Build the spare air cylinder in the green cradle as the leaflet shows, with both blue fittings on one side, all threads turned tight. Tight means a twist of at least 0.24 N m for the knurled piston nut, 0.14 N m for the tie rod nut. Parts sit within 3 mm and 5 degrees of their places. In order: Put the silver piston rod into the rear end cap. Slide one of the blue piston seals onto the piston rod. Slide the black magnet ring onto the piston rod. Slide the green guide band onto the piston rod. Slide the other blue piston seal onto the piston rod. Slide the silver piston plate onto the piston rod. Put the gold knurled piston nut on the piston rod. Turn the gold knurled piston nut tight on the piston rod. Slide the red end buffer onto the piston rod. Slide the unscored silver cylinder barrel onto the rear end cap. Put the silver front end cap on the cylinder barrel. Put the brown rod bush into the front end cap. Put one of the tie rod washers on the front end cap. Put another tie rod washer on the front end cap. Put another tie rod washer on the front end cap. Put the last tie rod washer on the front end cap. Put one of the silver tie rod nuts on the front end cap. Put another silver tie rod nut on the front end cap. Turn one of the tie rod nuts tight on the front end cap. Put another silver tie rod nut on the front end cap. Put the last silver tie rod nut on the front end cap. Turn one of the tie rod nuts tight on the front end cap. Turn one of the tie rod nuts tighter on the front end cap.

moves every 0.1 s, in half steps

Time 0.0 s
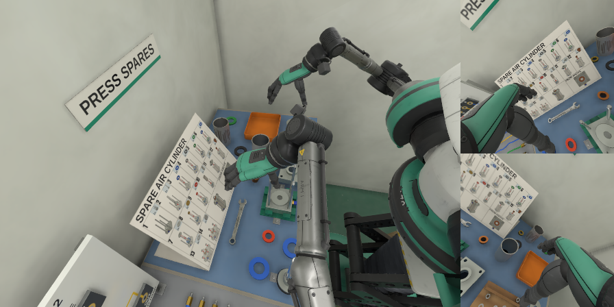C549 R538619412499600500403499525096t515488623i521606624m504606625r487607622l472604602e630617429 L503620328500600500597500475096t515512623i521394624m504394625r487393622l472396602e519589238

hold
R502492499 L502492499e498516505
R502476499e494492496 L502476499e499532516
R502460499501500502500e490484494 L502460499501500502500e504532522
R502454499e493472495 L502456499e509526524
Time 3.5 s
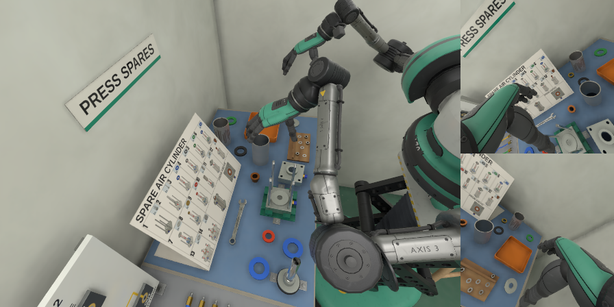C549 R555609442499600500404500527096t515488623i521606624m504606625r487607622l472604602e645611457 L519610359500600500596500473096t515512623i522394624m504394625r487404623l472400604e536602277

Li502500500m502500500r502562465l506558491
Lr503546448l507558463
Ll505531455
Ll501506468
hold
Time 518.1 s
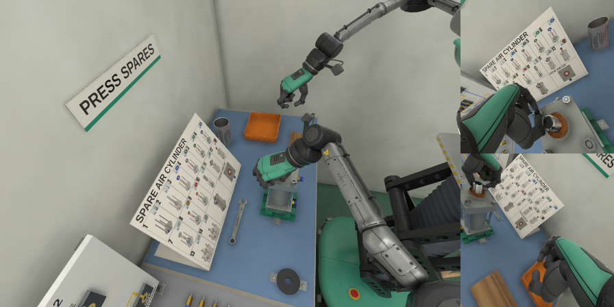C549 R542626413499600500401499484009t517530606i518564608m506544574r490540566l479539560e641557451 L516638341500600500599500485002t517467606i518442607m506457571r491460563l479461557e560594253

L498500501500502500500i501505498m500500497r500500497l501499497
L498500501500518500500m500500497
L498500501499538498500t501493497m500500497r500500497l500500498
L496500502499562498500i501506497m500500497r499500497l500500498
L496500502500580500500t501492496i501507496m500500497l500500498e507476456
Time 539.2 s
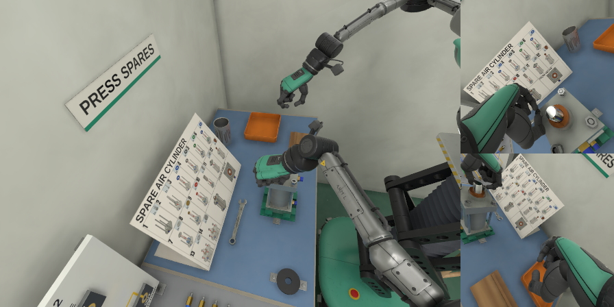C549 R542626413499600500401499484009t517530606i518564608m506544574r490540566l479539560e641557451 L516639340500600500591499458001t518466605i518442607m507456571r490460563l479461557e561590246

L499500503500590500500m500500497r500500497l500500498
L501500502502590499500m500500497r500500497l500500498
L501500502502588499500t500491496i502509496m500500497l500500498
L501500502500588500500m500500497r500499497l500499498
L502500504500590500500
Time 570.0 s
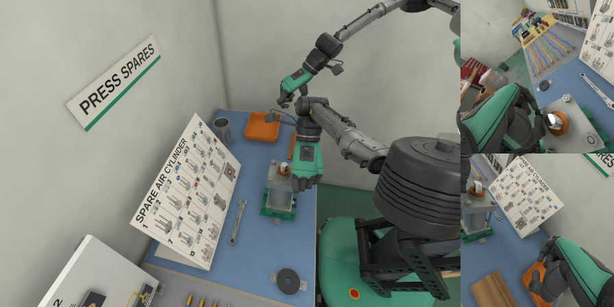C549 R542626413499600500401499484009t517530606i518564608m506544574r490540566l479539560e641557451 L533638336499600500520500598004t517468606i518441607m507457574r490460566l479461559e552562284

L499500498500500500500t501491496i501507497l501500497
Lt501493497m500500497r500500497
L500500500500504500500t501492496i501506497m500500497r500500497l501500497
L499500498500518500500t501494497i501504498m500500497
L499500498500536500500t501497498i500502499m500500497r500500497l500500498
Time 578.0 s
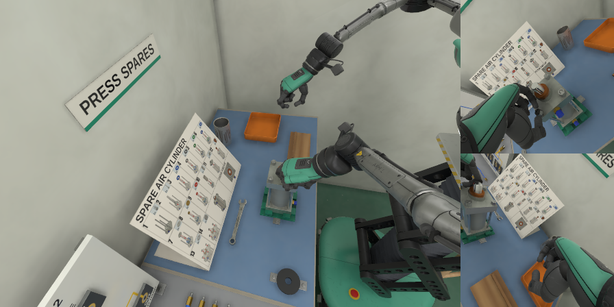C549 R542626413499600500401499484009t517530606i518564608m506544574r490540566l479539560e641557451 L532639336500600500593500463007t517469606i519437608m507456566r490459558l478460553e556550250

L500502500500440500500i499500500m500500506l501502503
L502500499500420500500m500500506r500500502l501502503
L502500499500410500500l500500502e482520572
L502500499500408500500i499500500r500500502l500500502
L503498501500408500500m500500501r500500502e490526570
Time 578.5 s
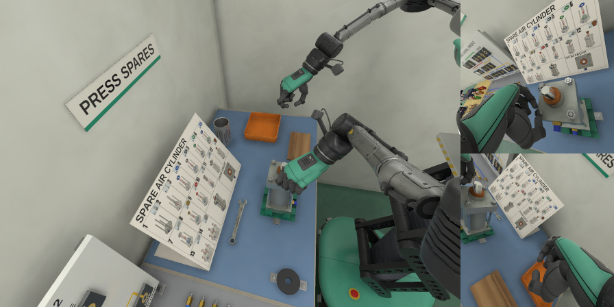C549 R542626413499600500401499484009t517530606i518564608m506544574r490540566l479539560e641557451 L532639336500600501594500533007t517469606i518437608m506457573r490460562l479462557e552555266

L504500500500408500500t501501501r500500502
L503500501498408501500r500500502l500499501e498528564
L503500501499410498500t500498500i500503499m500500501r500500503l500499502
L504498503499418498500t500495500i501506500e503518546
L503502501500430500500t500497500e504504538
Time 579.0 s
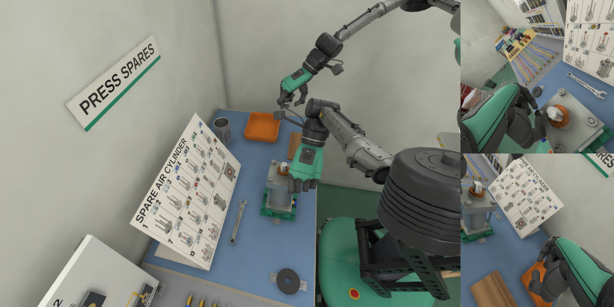C549 R542626413499600500401499484009t517530606i518564608m506544574r490540566l479539560e641556451 L533639336500600500538500593005t517468607i518439608m507457574r490460566l479461559e552562281

L500500500500458500500t500501500i500502500
L497498499500490500500t500498498i500501498m500500499l500500499
L498500496500516500500t501494496i501504496m500500497r500500497l500500498
L498498496500536500500t501492496i501506496l501500497
L496498497500560500500t501494497i501504498m500500497r500500497
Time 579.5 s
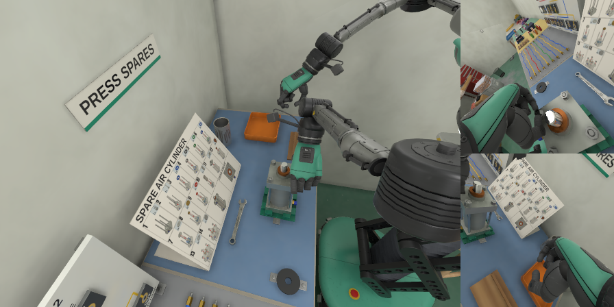C549 R542626413499600500401499484009t517530606i518564608m506544574r490540566l479539560e641556451 L533639336500600500533500594002t517467606i518442607m507457572r491460564l479461558e552561282

L496498496500582500500t501494497i501505497m500500497r500500497l501499497e498468461
L496498496500590500500t501493497i501506497m500500497
L496498497500592500500m500500497r499500497l500500498
L495498498500592500500m500500497r499500497l500500498
L495498498500592500500t501491496i501508496m500500497l500500498
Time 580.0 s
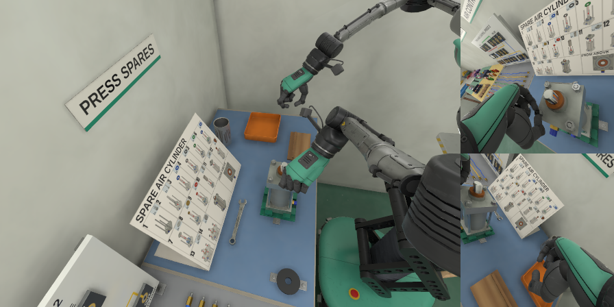C549 R542626413499600500401499484009t517530606i518564608m506544574r490540566l479539560e641557451 L532639336500600500591500541002t517466606i518442607m507457567r490460560l479460554e552554269

L496498500501592502500m500500497r500499497l500499498e513474428
Re497496499 L496498500501590502500l500499498
L498498501500584500500m500499498
L498498501500572500500t501493497i501506497e518504433
Re497502499 L498500501500544500500t500498499i500502499m500500501
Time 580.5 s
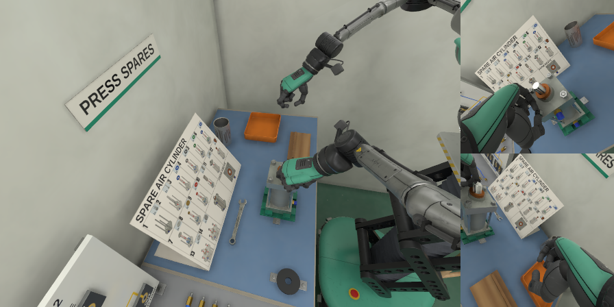C549 R542626413499600500401499484009t517530606i518564608m506544574r490540566l479539560e641556451 L532639336500600500593500463002t517466606i518442607m507456564r490459557l478459551e556550251

L500500500500512500500t500501500i500499500r500500501l500500501
L500498500502484499500t500502500i500499500
L502502499502464499500t500503500i500498499
L502500499500440500500i500498500
L502500499500418500500i500498500e480518563
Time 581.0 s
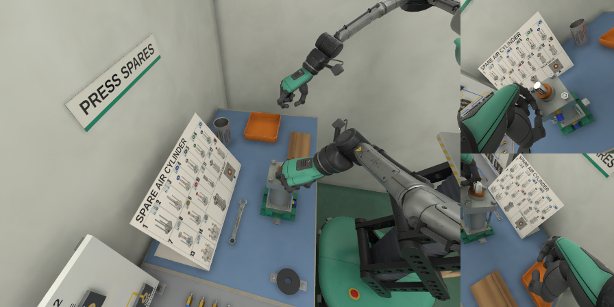C549 R542626413499600500401499484009t517530606i518564608m506544574r490540566l479539560e641556451 L532639335500600500598500482006t517469606i518440607m507456565r490459558l478459552e555552254

L503500501500410500500i499498500m500500502r500500502l500500501
L503498501500408500500i499498500m500500505r500501504e486520574
L504498500500408500500t501500500m500500506l501502503
L504500500500408500500i500499501m500500505r500501503l501502503e494530568
L503498501500408500500r500500502l501501503
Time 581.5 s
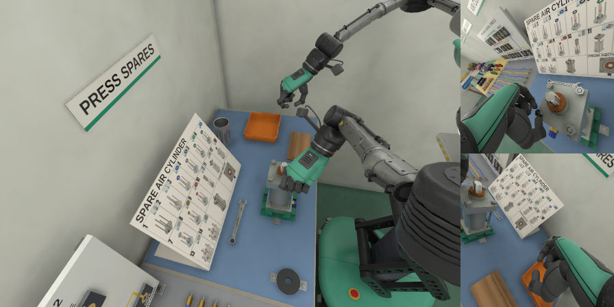C549 R542626413499600500401499484009t517530606i518564608m506544574r490540566l479539560e641557451 L532639335499600501578500563008t517470606i518437607m507457571r490460562l479461555e551559272

L504500503499410498500t500497500i500502500m499500503r500500504l500500504e501528555
L504500503499416498500t500495500i500505500e504510552
L503500501500428500500t500499500m500500502
L500500500500458500500t501501500i501505500e502506521
L497498499500490500500t501499499i500501499
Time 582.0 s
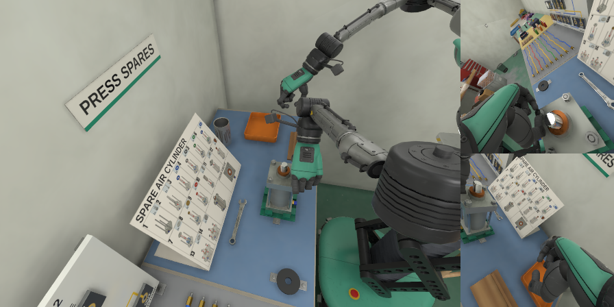C549 R542626413499600500401499484009t517530606i518564608m506544574r490540566l479539560e641557451 L533639336500600500521500598004t517468607i518441608m506457574r490460566l478461559e552563283

L498498496500516500500t501494497i501503497m500500497r500499498l501500498
L499500498500536500500t501494497r500500497
L496500497500560500500t500496498i500502499m500500497r500500497l501499497
L496500497500582500500m500500497r500500497e499466462
L496498497498590501500m500500497r500500497l500500498
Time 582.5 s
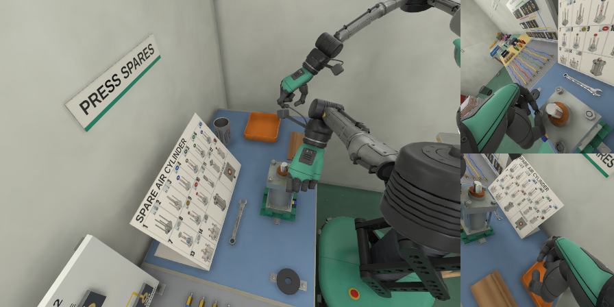C549 R542626413499600499401499484009t517530606i518564608m506544574r490540566l479539560e641556451 L533639336500600500559500580002t518467606i518442607m506457570r490460562l479460556e552558278

L498500496498592501500i500503498m500500497r500500497l500500498e501476439
L498502496500592500500t500496498i501504498m500500497r500500497l500500498
L496500497500592500500t500495498m500500497l500499498
L497500499500592500500t500494497i501505497m500500497r500499498l500499498e513474428
Re497496499 L497500499500590500500t500493497i501506497m500500497r500499498l500499498
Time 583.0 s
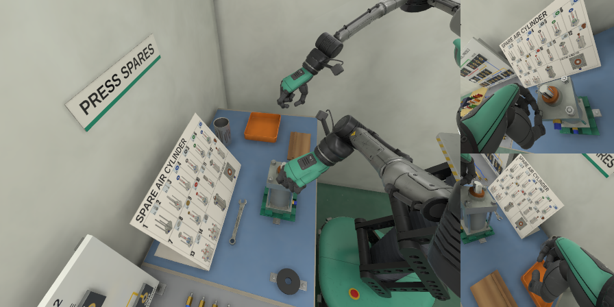C549 R542626413499600500401499484009t517530606i518564608m506544574r490540566l479539560e641557451 L532639336500600500599500516002t518466606i519442607m507457566r490460559l479460553e553552261

L497500499500584500500m500499498
L497500499500572500500t500494498i501506498
L500500500500542500500t500498499i500502499m500500501
L500500500500512500500t500501500i500499500r500500501l500500501
L500502500502486499500t500502500
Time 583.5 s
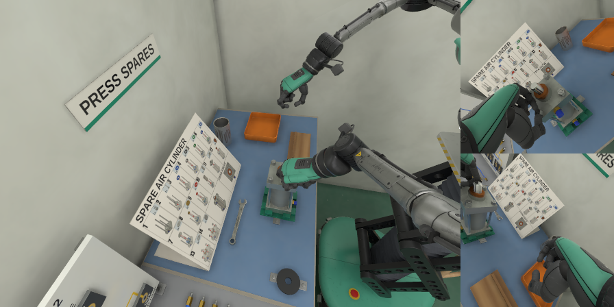C549 R542626413499600500401499484009t517530606i518564608m506544574r490540566l479539560e641556451 L532639336499600499591500458002t518466606i518441607m507456564r491459557l478459552e556549250

L500500500502464499500t500503500i500498499
L501500497500438500500i500498499
L502500499500420500500i500498500e482512567
L504500500500410500500i500498501m500501504r500500502l500500502
L503500501500408500500m500500506r500500504
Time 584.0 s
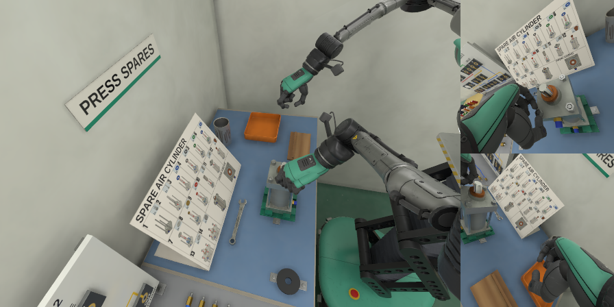C549 R542626413500600500401499484009t517530606i518564608m506544574r490540566l479539560e641557451 L532639335500600500599500516006t518469606i518439607m507457566r491459559l478459553e553553262

L503498501500408500500i499499501m500500506l501502503e490526570
Re497496499 L504500500500408500500t499500500r499500503l501502503
L504500500500408500500
L503498501500410500500t499498501i500503500m500500503r500500504l500500504
L503504501499418498500t500496501i501505500l500500503e502522548
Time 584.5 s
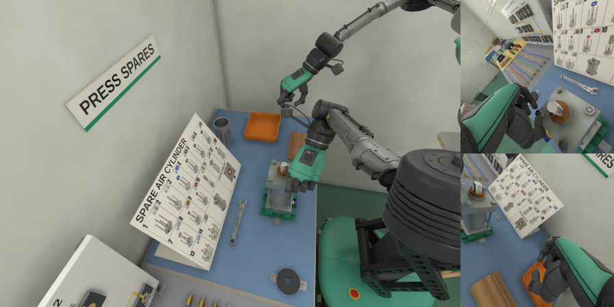C549 R542626413499600500401499484009t517530606i518564608m506544574r490540566l479539560e641556451 L533639336499600500551500586006t517469606i518438608m507457572r490460564l479461558e551562278

L501500502499430498500t500498500e504502538
L498498501500458500500t501500499i500500499
L497498499500486500500t501497498i500502498m500500499r500500499l500500499
L499500498500498500500t502493497i501505497m500500497r500500497l501500497
Lt501495498i501503498
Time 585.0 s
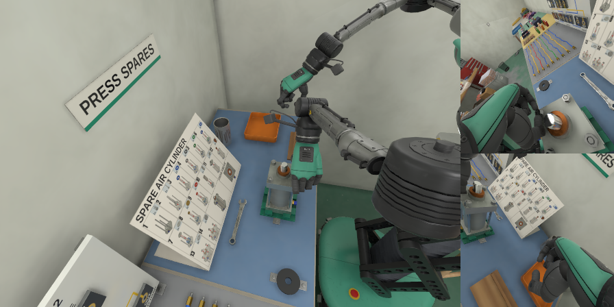C549 R542626413499600500401499484009t517530606i518564608m506544574r490540566l479539560e641557451 L533639336500600500520500598002t517467606i519442607m507457573r490459565l479461558e552562284

L499500498500504500500t501495497i501503498m500500497r500500497l501499497
L496500497500518500500t501494497i501504498m500500497r500500497
L496498497500536500500t501493497i501506498m500500497l500500498
L496498496500562500500i501507497m500500497r500500497l500500498e498474474
L496500496500582500500t501493496m500500497l500500498
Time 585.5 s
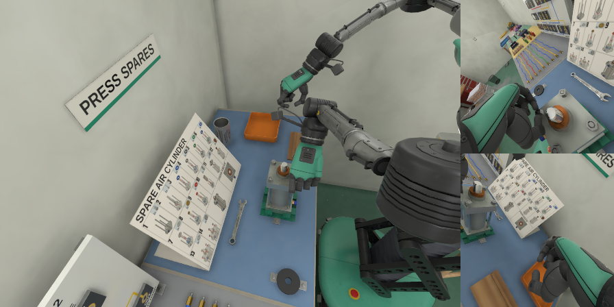C549 R542626413499600500401499484009t517530606i518564608m506544574r490540566l479539560e641557451 L533639336500600500545501589002t517466606i519442607m507457568r491459560l479460555e552559281

L494500496500590500500t501490496i501509496m500500497r500500497l500499498e500464451
L495500498500592500500m500500497l500499498
L495500498500592500500m500499498r499499498e505470439
L496500500500592500500
L496500500500592500500t502490495m500499499l500499499e513472433
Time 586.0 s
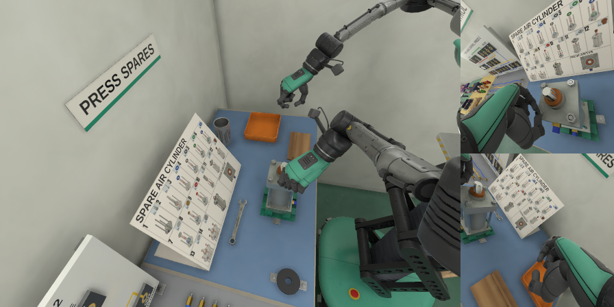C549 R542626413499600500401499484009t517530606i518564608m506544574r490540566l479539560e641557451 L532639336500600500597500524002t516466606i518442608m507456564r490459557l479459552e553551266

Re496490497 L498500501500590500500m500499499r500499499
L498500501500584500500e517500427
L498500501500572500500t501493497i501506497e515518432
Re500502500 L500500500500542500500t500498499i500502499
L501500502500512500500t500501500i500499500r500501501
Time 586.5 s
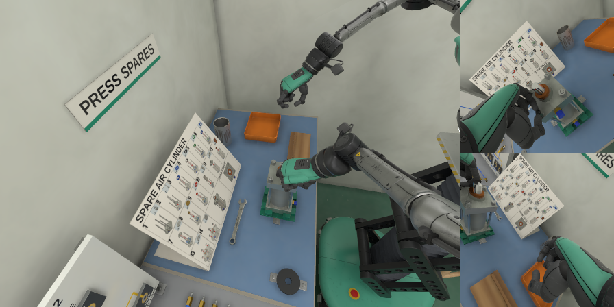C549 R542626413499600500401499484009t517530606i518564608m506544574r490540566l479539560e641555451 L531639336500600500591500458003t517466606i518442608m507455563r490458556l478458551e556550249

L503502501500486500500t500502500
L503498501500464500500t500503500i500498500
L502500499500438500500t500503501i500498500e484508548
L502500499500418500500t500502500i500497500
L502500499500410500500i499497500m500501504r500500502l500501501e481516574
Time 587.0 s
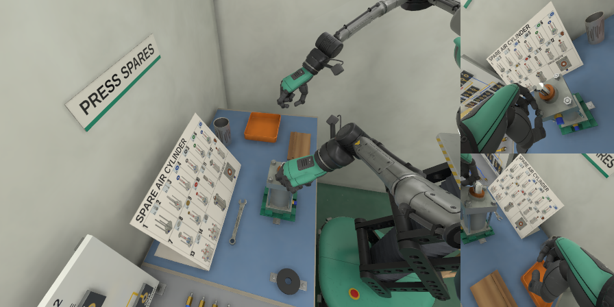C549 R542626413499600500401499484009t517530606i518564608m506544574r490540566l479539560e641555451 L532639336500600500600500499008t517470607i518439608m507455563r490459557l478458551e553553258

L504500500500408500500t501500500m500502507r500502503l500500503
L503498501500408500500m500502507r500501505l500501503
L503500501500408500500m500500506l501503504e495526570
L503500501500408500500m500499504l501502505
L503500501500410500500t500497500i500503500m500499503r500499504l501501505
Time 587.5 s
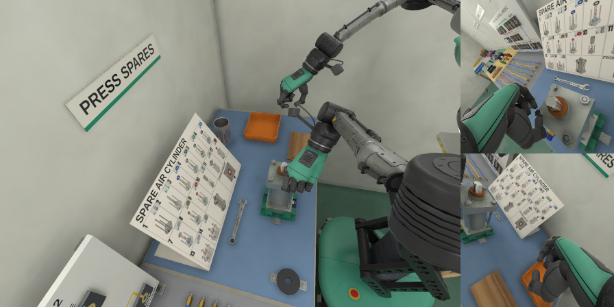C549 R542626413499600500401499484009t517530606i518564608m506544574r490540566l479539560e640555451 L533639336499600501565500576008t517470607i518437608m507457572r490460562l479461557e551560276

L504502500499416498500t500495500i501505500l500500503e503516550
L503500501499430498500i501505500
L498496501500460500500t500501499i500501499r500500501e502502521
L499498498500490500500t501499498i500502498
L499500498500516500500t502495497i501505497m500500497r500500497l501500498
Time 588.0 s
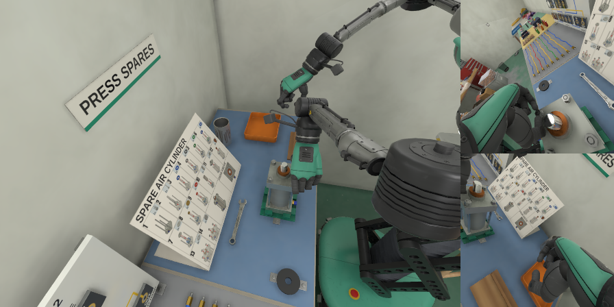C549 R542626413499600500401499484009t517530606i518564608m506544574r490540566l479539560e641555451 L533639336500600500521500598005t517468606i518441607m507456574r490460566l479461559e552562283

L499500498500536500500t501491496i501507496
L496498497501560502500i501506497m500500497r500500497l501500497
L496498497500580500500t501491496i502508497m500500497r500500497l501500497e499466462
Re500502500 L496500497500590500500t500492497i501507498m500500497r500500497
L496500497500592500500t500491496i501508496m500500497r500500497l500500498
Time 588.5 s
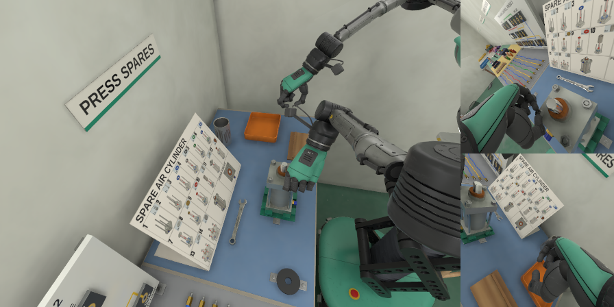C549 R542626413499600500401499484009t517530606i518564608m506544574r490540566l479539560e641555451 L533639336500600500573500569002t518466606i519443607m507456569r490460561l480461555e552556275

L497500499498590501500m500500497r500500497l500500498
L497500499498590501500m500500497l500500498
L497500499500592500500m500500497r500499498l500499498
L498500501500590500500e516482425
Re500500500 L498500501500582500500m500499498r499499498l500499499
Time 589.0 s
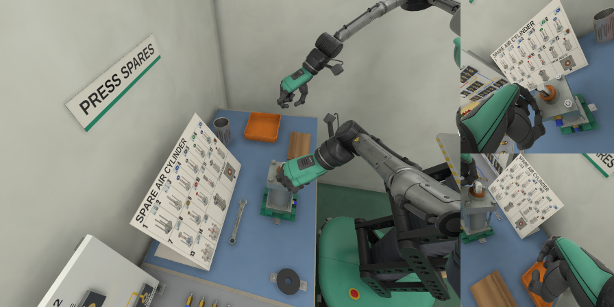C549 R542626413499600500401499484009t517530606i518564608m506544574r490540566l479539560e641555451 L532639336499600499599501490002t518466606i518442607m507456564r491459558l479460552e554551257

L500500500500570500500t500494497i501506497
L500500500502542499500t500498499i500502499m500500501r500500501
L500500500502512499500t500501500i500500499l500501501
L500500500500484500500t500502500i500499500
L502500499500462500500t500503501i500498500
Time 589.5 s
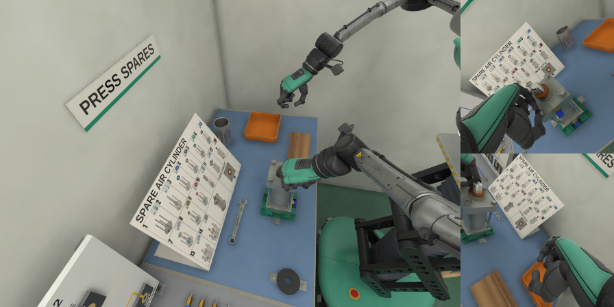C549 R542626413499600500401499484009t517530606i518564608m506544574r490540566l479539560e641556451 L532639336499600500592501462003t518467606i518441607m507456565r490459558l478461553e556551250

L502502499502438499500t500503501i500497500
L502502499502420499500t500502500
L502500499500410500500e482516576
L503498501500408500500i500498500m500501503r500500502l501500502
L504498503500408500500m500501506r500501504
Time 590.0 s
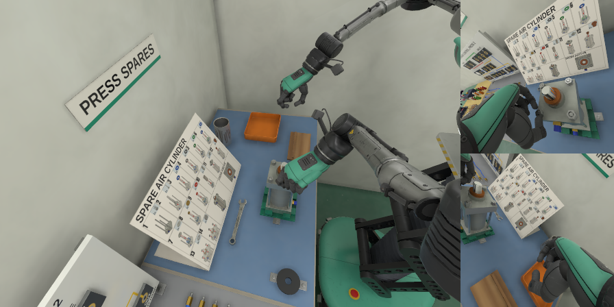C549 R542626413499600500401499484009t517530606i518564608m506544574r490540566l479539560e641555451 L532639335499600501594500533007t518469606i518438607m507456565r490459559l479461553e552556265

L504502500499408498500m500500506r500501504l500500502e494532568
L503500501499408498500m499500505r500500504l500500502
L503498501500410500500t500497500i500502500m499500504r500500504l500500505e501524555
R500498500 L503498501500418500500t500495500i500505500e504506547
L501500502500430500500t500499500
